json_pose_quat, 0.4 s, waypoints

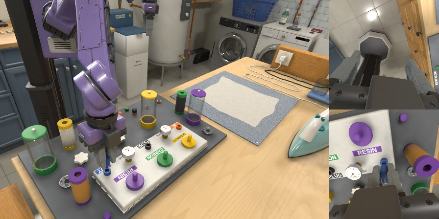R 215 -735 97, 0 0 -100, -84 -55 0, 17. L 417 -75 247, 0 0 -100, 0 -100 0, 94. Base. Camera 244 -1114 509, 23 79 -56, 97 -22 8
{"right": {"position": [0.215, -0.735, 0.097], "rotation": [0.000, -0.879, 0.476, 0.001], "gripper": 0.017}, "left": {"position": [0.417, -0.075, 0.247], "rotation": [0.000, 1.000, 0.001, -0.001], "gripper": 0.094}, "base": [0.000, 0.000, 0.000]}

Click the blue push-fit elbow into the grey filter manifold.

{"right": {"position": [0.215, -0.735, 0.074], "gripper": 0.000}}
